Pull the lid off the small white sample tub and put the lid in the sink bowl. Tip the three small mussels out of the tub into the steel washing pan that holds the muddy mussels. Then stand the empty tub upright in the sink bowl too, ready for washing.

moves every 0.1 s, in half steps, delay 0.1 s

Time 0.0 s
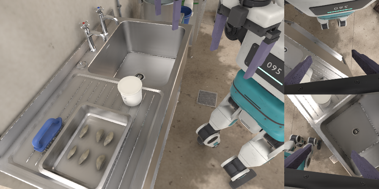C552 R517604427500600500456500590128e568564474 L557595349500600500544500410128e611544299

hold
R500494500 L500494500
R500480500e500482500 L500480500e500482500
R500466500e500464500 L500466500e500464500
R500456500e500456498 L500454500e500456500
R500450500e500456498 L500450500e500458502
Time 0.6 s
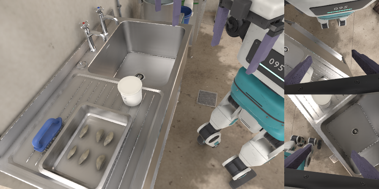C552 R517599427500600500456500590128e569560474 L557589349500600500544500410128e611540300

R500454500e500456498 L500456500e500458502
R500464500e500462502 L500466500e500460498
R500478500e499472506 L500478500e499466496
Re501488504
hold
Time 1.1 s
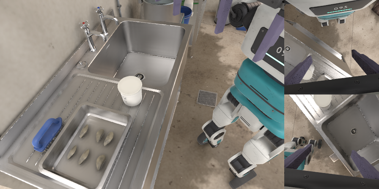C552 R517589427500600500456500590128e568549474 L557579349500600500544500410128e611529299

hold
hold
hold
R488518486499500504500 L494506499505494503500
R473536470497500507500 L485514496509486509500
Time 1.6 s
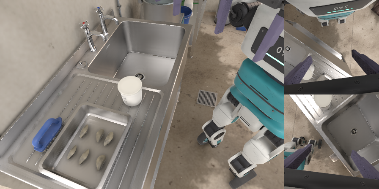C552 R516589427499600500456500590128e569549474 L556580349499600500544501410128e611529299

R461552456496500511500 L477520493516480512500
R453562447492498513500 L472522492518478513500
R450568441492498515500 L470524492518476513500
R448568441492500515500 L469524495518476513500
R450568441490500516500 L469524493521476515500e525500464
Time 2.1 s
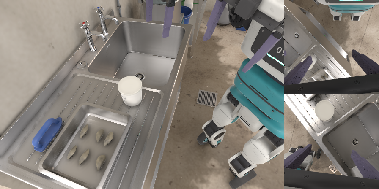C552 R505606413488599495455499590128e562550473 L550586347486598514560520423128e614529290

R450568441490498516500 L470524490521476515500
R450566441492498515500 L472522490519474515500
R448566441492500515500 L470524490519474515500
R448566441490500516500 L468524491519476515500e515508469
R448566441491498518500 L468522491519476515500e509512468
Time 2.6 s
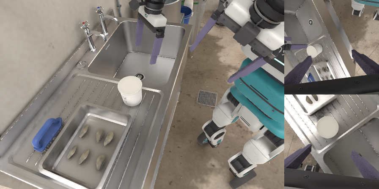C552 R491625397476596488455500589128e553550466 L541593345467591527572542444128e621530281

R449566443491498518500 L470522490518476513500e510510474
R453562445492500515500 L472522490518476513500e511508480
R463548457494500511500 L479516493514482510500e507506483
R473532470495498509500 L485510494509488507500e502504490
R486516486e487510494 Le501502494
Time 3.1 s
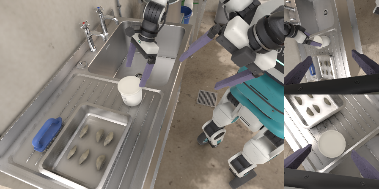C552 R479641383464592482454500589128e542550455 L534598343452581532575557467128e623532274

R495504497498500502500 L500502500500498502500
L500500500
hold
hold
R500500500
